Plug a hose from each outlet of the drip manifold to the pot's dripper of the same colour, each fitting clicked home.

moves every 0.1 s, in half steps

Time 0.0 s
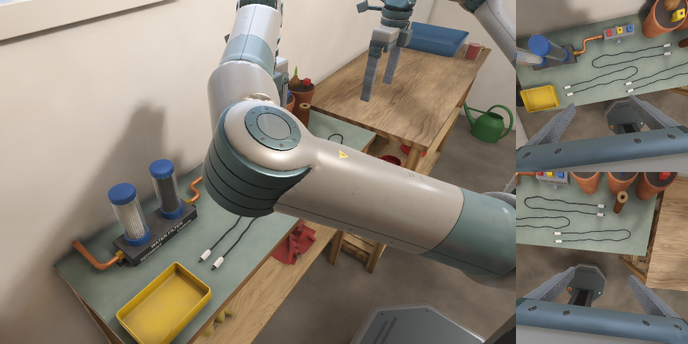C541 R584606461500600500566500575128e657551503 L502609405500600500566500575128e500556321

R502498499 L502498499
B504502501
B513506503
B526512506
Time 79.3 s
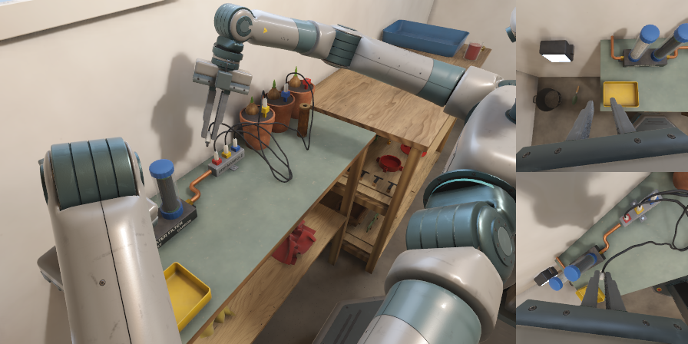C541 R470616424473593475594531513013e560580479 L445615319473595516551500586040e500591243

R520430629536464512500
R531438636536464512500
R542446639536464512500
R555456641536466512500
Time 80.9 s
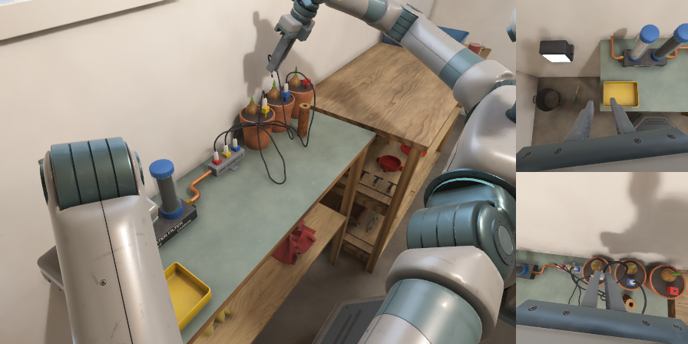C541 R512608502458590512560518578013e619579519 L445615319473595516551500586040e500591243

R604526611519482505500
R604526611519482505500
R603526612521480504500
R604526614521480504500
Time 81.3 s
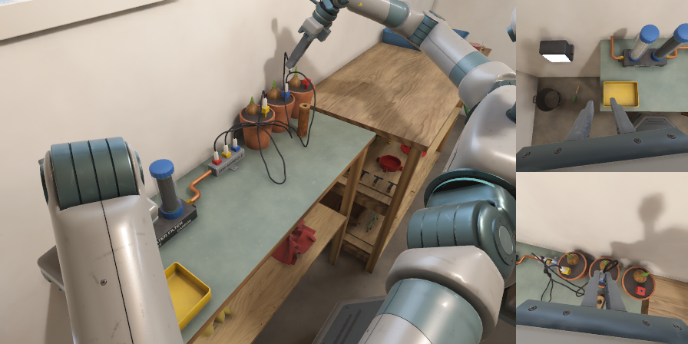C541 R528612520454587516551511585013e640585523 L445615319473595516551500586040e500591243

R603526612519482505500
R600524607519482505500
R589520597517484506500
R564514567
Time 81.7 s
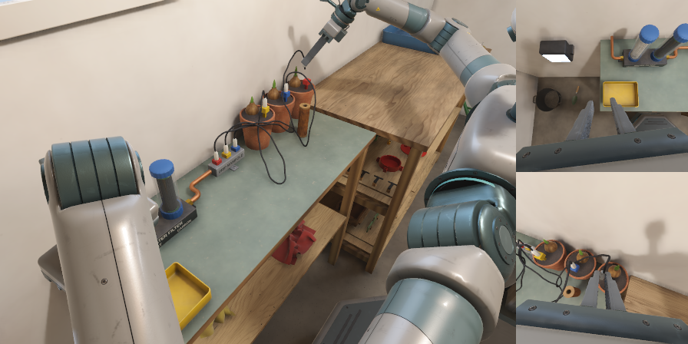C541 R546617539449583520541503591013e660590523 L445615319473595516551500586040e500591243

hold
R514502513
R504498502503500501500
hold
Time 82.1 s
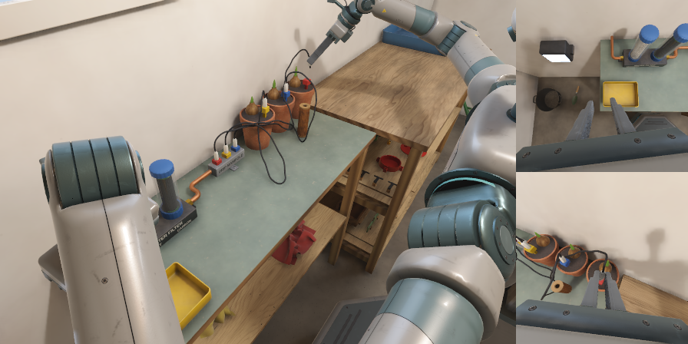C541 R550618544448582522538500592013e665591522 L445615319473595516551500586040e500591243

hold
hold
R502508499506500510500
R500518500509500520500
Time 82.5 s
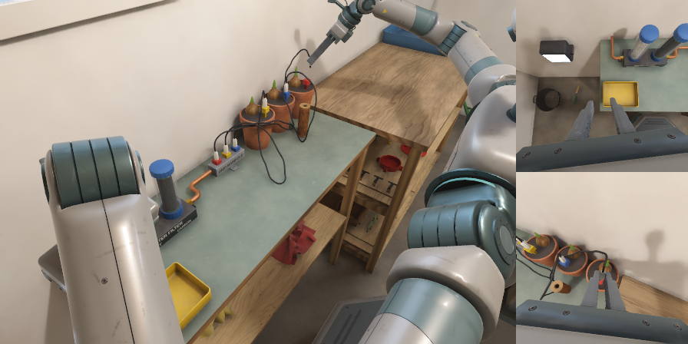C541 R550618544447582522538500592013e666592522 L445615319473595516551500586040e500591243

R500532500514500529500
R500540500516500532500
R501542497512498525500
R501540497507498517500e538512490
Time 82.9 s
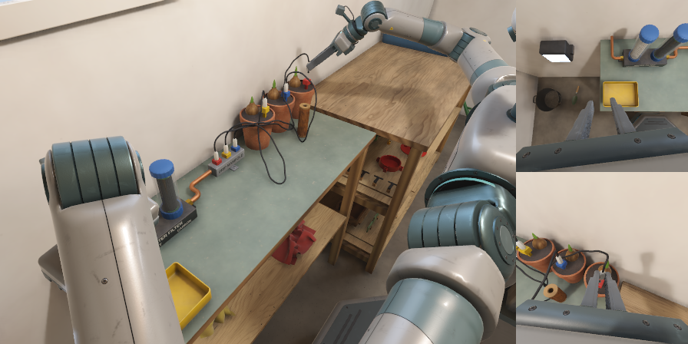C541 R549623544436572528539498592013e676597520 L445615319473595516551500586040e500591243

R501534497e519506494
R501528497
R502524499
R503524498
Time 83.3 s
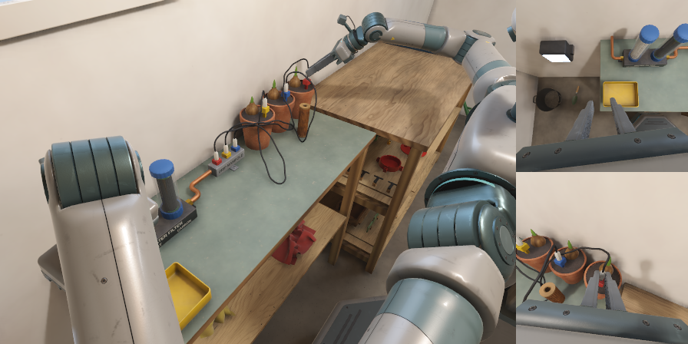C541 R549629544433568529538499592013e678597519 L445615319473595516551500586040e500591243

R503526498
R503530498
R502538499
R502544499
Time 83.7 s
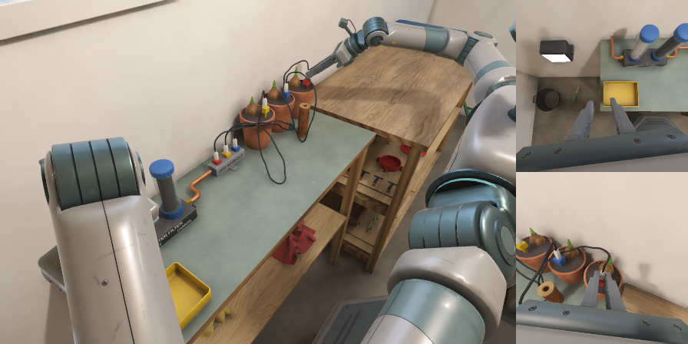C541 R549630544431566530538498592013e680598519 L445615319473595516551500586040e500591243

R502552499
R502558499
hold
R504548500
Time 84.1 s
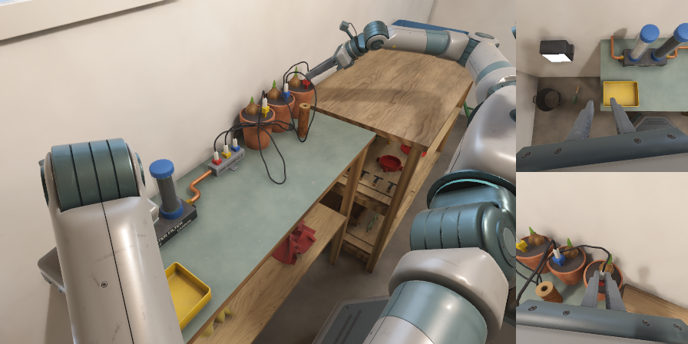C541 R549632544430564531538498592013e681599518 L445615319473595516551500586040e499591243

R504532500
R504514500
R502502499
R502494499
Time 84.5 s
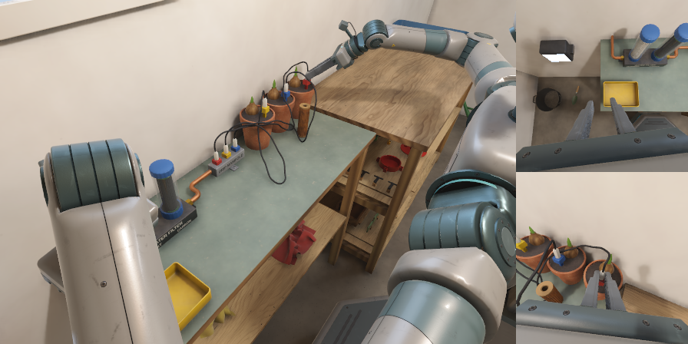C541 R549632544430565530538498592013e680599519 L445616319473595516551500586040e500591243

R503492498
hold
R503492498
hold
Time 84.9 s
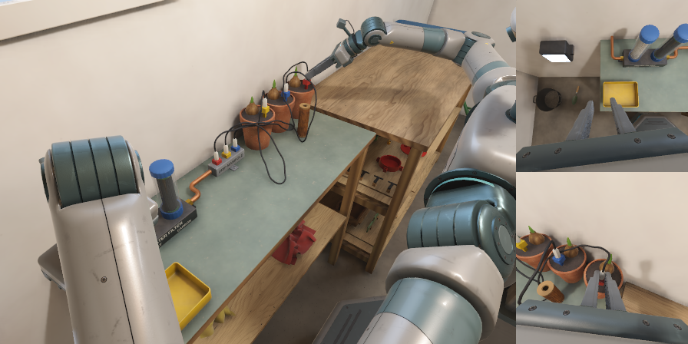C541 R549632544433568529538499592013e679599519 L445615319473595516551500586040e500591243

hold
R503496498
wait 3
R503498498500500500515
hold
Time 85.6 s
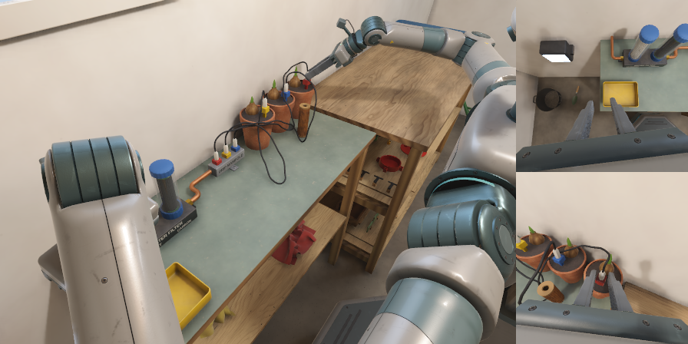C541 R549631544433568529538499592028e679598519 L445615319473595516551500586040e500591243

R505498497
R520482491
R541456483500500500505
R571430471
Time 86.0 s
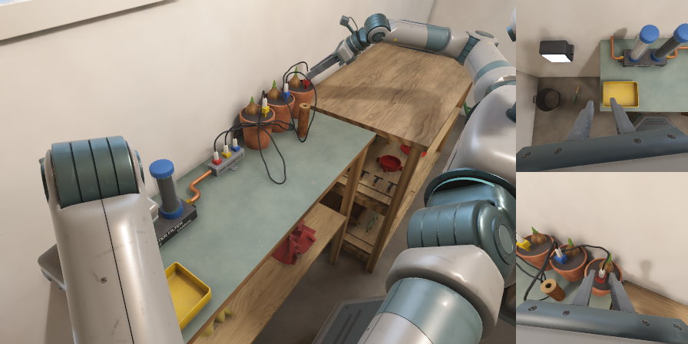C541 R552628542433568529538499592033e681598518 L445615319473595516551500586040e500591243

R592414459500500500510
R609412452
R615418448500500500507
R609430452
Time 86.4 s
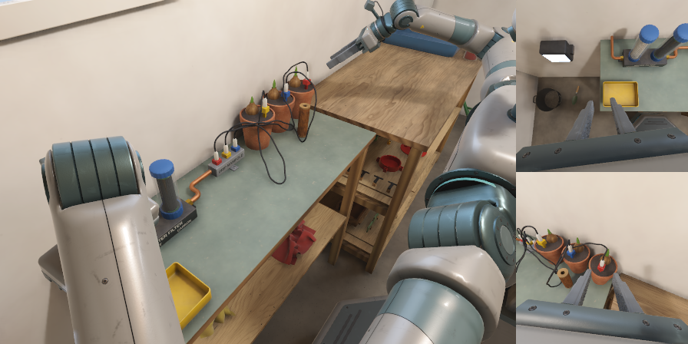C541 R569615535433568529539498592050e694594513 L445615319473595516551500586040e500591243

R595442457
R568462470
hold
hold
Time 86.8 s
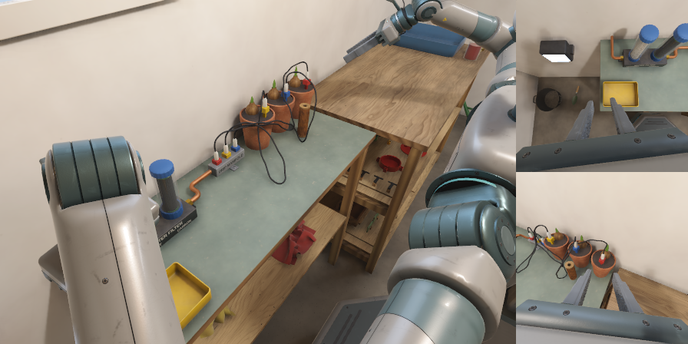C541 R579608531433568529538498592050e704592507 L445615319473595516551500586040e500591243

hold
R502498499
hold
hold
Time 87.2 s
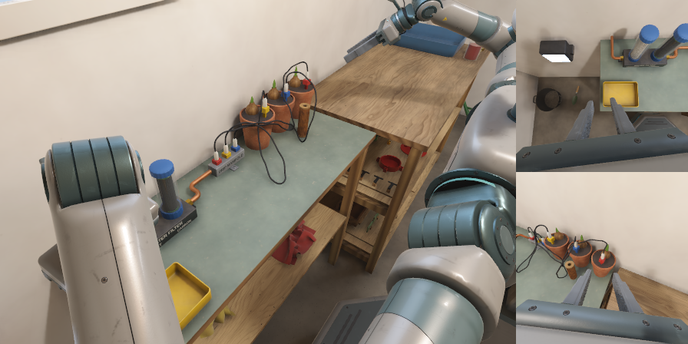C541 R579608531433568529538499592050e704592507 L445615319473595516551500586040e500591243

hold
hold
hold
hold
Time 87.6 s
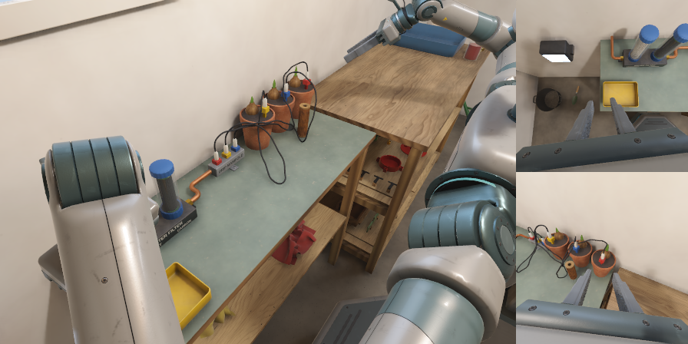C541 R579608531433568529538499592050e704592507 L445615319473595516551500586040e500591243

hold
hold
hold
hold
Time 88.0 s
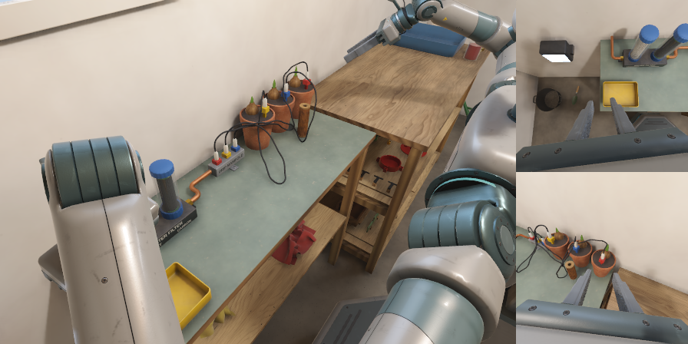C541 R579608531433568529538499592050e704592507 L445615319473595516551500586040e500591243

done
